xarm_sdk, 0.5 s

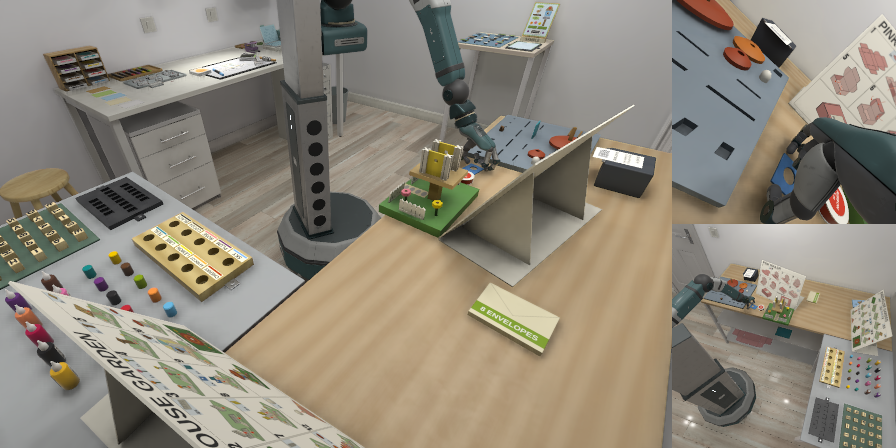R 273 -630 800, -2 -1 -100, 34 -94 0, 33, tips 16 14 109, 16 80 110, 7 43 73. Base. Camera -473 -1398 1357, 26 74 -62, 94 -35 -2
arm.set_servo_cartesian([272.5, -629.6, 799.7, 179.8, 1.6, 19.6])
arm.set_gripper_position(289)
arm.move_thumb(15.9, 14.0, 108.8)
arm.move_index(15.6, 79.9, 109.6)
arm.move_middle(6.5, 43.3, 73.5)
base.move(0.0, 0.0, 0.0)

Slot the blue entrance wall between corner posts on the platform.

arm.set_servo_cartesian([272.6, -631.4, 796.9, 179.9, 0.9, 18.3])
arm.set_gripper_position(292)
arm.move_thumb(15.5, 13.8, 108.8)
arm.move_index(15.6, 80.0, 109.6)
arm.move_middle(6.5, 43.4, 73.5)
base.move(0.1, 0.0, 0.0)
